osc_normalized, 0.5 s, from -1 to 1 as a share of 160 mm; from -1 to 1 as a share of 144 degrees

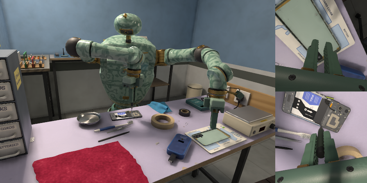R 522 17 102, 1 -1 -100, -77 63 -1, 11. L 712 343 71, 13 2 -99, 91 -40 11, 12. Base. Camera 1282 -34 419, -94 9 -34, 8 100 5

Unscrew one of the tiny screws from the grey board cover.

[0.018, 0.024, 0.001, 0.006, -0.005, -0.424, 1.00, 0.000, 0.000, 0.000, 0.000, 0.000, 0.000, 0.78, 0.000, 0.000, 0.000]
